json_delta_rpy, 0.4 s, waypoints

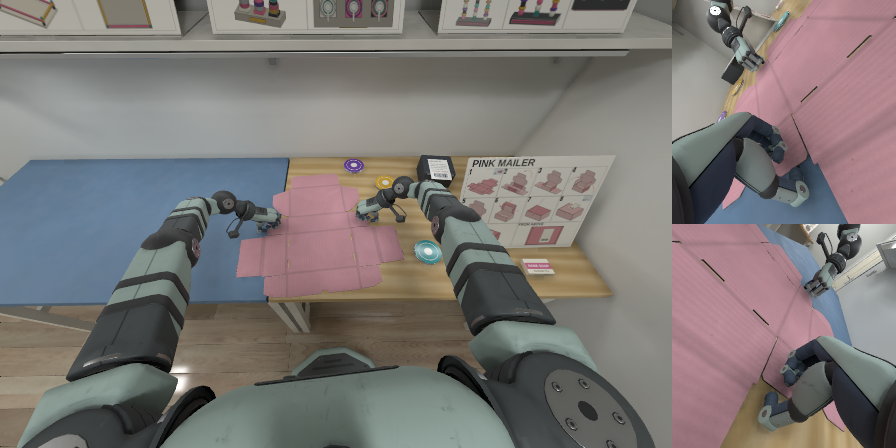R 595 -159 0, 1 4 -100, 15 99 5, 9, tips 13 10 91, 16 26 70, 5 37 62, -8 34 56. L 591 170 -1, 1 -4 -100, -19 98 -4, 8, tips 13 -11 91, 16 -26 70, 5 -37 62, -8 -34 55. Base. Head -6 55. Camera 128 -7 675, 57 -6 -82, -10 -99 0

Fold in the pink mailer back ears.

{"right": {"position": {"x": -1.2, "y": 10.9, "z": -3.3}, "rotation": {"roll": 0.0, "pitch": 0.1, "yaw": -0.6}, "grip": 0.12, "thumb": {"thumb_x": -0.2, "thumb_y": -0.8, "thumb_z": 0.3}, "index": {"index_x": -0.4, "index_y": 0.0, "index_z": 0.4}, "middle": {"middle_x": 0.1, "middle_y": 0.0, "middle_z": 0.6}, "ring": {"ring_x": 0.0, "ring_y": 0.0, "ring_z": 0.2}}, "left": {"position": {"x": -0.1, "y": -11.0, "z": -3.5}, "rotation": {"roll": 0.1, "pitch": 0.0, "yaw": 0.0}, "grip": 0.11, "thumb": {"thumb_x": 0.0, "thumb_y": -0.3, "thumb_z": 0.4}, "index": {"index_x": 0.0, "index_y": 0.0, "index_z": -0.1}, "middle": {"middle_x": 0.2, "middle_y": 0.2, "middle_z": 0.6}, "ring": {"ring_x": 0.0, "ring_y": 0.8, "ring_z": 0.1}}, "base": {"forward": 0.3, "left": -0.2, "turn_left": 0.0}}
